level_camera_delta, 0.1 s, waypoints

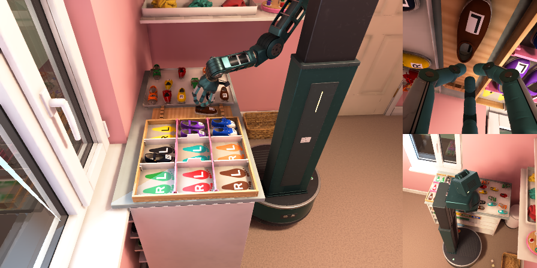R -7 673 1029, -34 94 7, -23 -1 -97, 14, tips 0 -15 153, 13 8 152, -13 8 153. Base. Camera 758, 0 65 76, 100 1 0

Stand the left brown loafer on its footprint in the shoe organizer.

R502503499501494499499i500500500m500500500 B500500500
